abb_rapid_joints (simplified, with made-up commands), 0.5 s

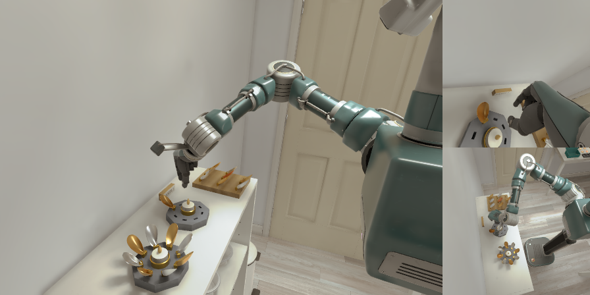R joints 111 27 -118 106 65 -91 119, 571 -107 105, 7 -12 -99, 75 -65 13, 11, tips 15 28 124, 15 66 126, 7 43 71, -10 41 64, -22 40 57. Torso joints 846. Camera 192 500 490, 37 -86 -36, -91 -41 6
MoveAbsJ [111.1,27.2,-117.7,106.1,64.8,-91.2,119.0], v10, fine, tool0;
g_MoveTo 11.0;
Set_thumb [14.9,28.0,123.9];
Set_index [15.2,65.5,125.7];
Set_middle [6.6,42.5,71.2];
Set_ring [-9.8,40.6,64.0];
Set_little [-21.8,39.8,57.3];
Set_torso [846.5];

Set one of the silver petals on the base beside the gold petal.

MoveAbsJ [118.1,54.2,-124.5,114.9,55.5,-52.1,66.8], v300, fine, tool0;
g_MoveTo 11.1;
Set_thumb [15.1,28.2,123.9];
Set_index [15.1,65.1,125.7];
Set_middle [6.7,43.7,74.3];
Set_ring [-9.8,40.6,66.0];
Set_little [-20.7,39.7,59.3];
